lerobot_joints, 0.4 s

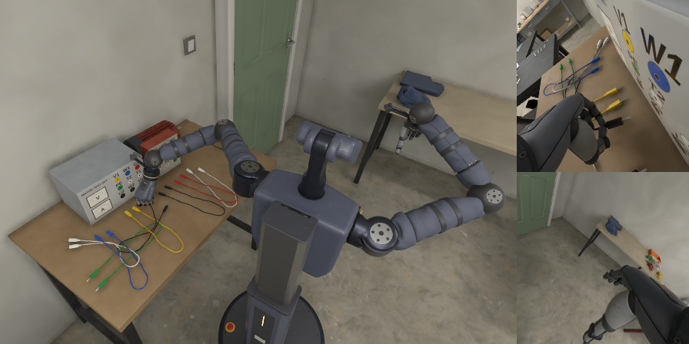R joints 118 47 -78 107 -94 96 -121, 505 -186 396, 0 0 -100, 100 0 0, 96, tips 15 -12 123, 21 106 124, 4 106 125, -13 107 122, -28 104 102. L joints 84 44 107 102 -99 -57 42, -20 667 36, 19 5 -98, 98 5 20, 0, tips 17 -37 106, 19 -52 108, 7 -45 63, -10 -43 56, -22 -42 51. Torso joints 662. Base. Camera -623 -150 1107, 66 32 -68, 49 -87 7
{"right_j1.pos": 117.9, "right_j2.pos": 47.1, "right_j3.pos": -78.4, "right_j4.pos": 106.5, "right_j5.pos": -94.5, "right_j6.pos": 96.5, "right_j7.pos": -121.5, "right_grip.pos": 100, "right_thumb_x.pos": 14.9, "right_thumb_y.pos": -12.1, "right_thumb_z.pos": 123.1, "right_index_x.pos": 21.1, "right_index_y.pos": 105.7, "right_index_z.pos": 124.2, "right_middle_x.pos": 3.9, "right_middle_y.pos": 106.3, "right_middle_z.pos": 125.3, "right_ring_x.pos": -12.5, "right_ring_y.pos": 106.7, "right_ring_z.pos": 121.6, "right_little_x.pos": -28.1, "right_little_y.pos": 104.4, "right_little_z.pos": 102.2, "left_j1.pos": 84.1, "left_j2.pos": 44.4, "left_j3.pos": 107.3, "left_j4.pos": 101.9, "left_j5.pos": -98.9, "left_j6.pos": -56.6, "left_j7.pos": 42.4, "left_grip.pos": 0, "left_thumb_x.pos": 16.6, "left_thumb_y.pos": -37.5, "left_thumb_z.pos": 106.2, "left_index_x.pos": 19.1, "left_index_y.pos": -51.6, "left_index_z.pos": 107.5, "left_middle_x.pos": 6.7, "left_middle_y.pos": -44.9, "left_middle_z.pos": 62.7, "left_ring_x.pos": -10.5, "left_ring_y.pos": -42.5, "left_ring_z.pos": 55.6, "left_little_x.pos": -21.9, "left_little_y.pos": -41.6, "left_little_z.pos": 50.8, "t1.pos": 662.0, "forward.pos": 0.0, "left.pos": 0.0, "turn_left.pos": 0.0}

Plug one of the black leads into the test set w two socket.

{"right_j1.pos": 117.9, "right_j2.pos": 47.1, "right_j3.pos": -78.4, "right_j4.pos": 106.5, "right_j5.pos": -94.5, "right_j6.pos": 96.5, "right_j7.pos": -121.4, "right_grip.pos": 100, "right_thumb_x.pos": 14.9, "right_thumb_y.pos": -12.0, "right_thumb_z.pos": 123.1, "right_index_x.pos": 21.1, "right_index_y.pos": 105.6, "right_index_z.pos": 124.2, "right_middle_x.pos": 3.9, "right_middle_y.pos": 106.3, "right_middle_z.pos": 125.3, "right_ring_x.pos": -12.6, "right_ring_y.pos": 106.7, "right_ring_z.pos": 121.6, "right_little_x.pos": -28.2, "right_little_y.pos": 104.3, "right_little_z.pos": 102.2, "left_j1.pos": 83.2, "left_j2.pos": 45.6, "left_j3.pos": 107.3, "left_j4.pos": 98.1, "left_j5.pos": -100.1, "left_j6.pos": -57.7, "left_j7.pos": 45.1, "left_grip.pos": 0, "left_thumb_x.pos": 19.7, "left_thumb_y.pos": -51.6, "left_thumb_z.pos": 97.9, "left_index_x.pos": 22.5, "left_index_y.pos": -39.0, "left_index_z.pos": 99.4, "left_middle_x.pos": 6.7, "left_middle_y.pos": -44.7, "left_middle_z.pos": 63.4, "left_ring_x.pos": -10.7, "left_ring_y.pos": -42.8, "left_ring_z.pos": 55.2, "left_little_x.pos": -21.5, "left_little_y.pos": -41.5, "left_little_z.pos": 50.8, "t1.pos": 662.0, "forward.pos": 0.0, "left.pos": 0.0, "turn_left.pos": 0.0}
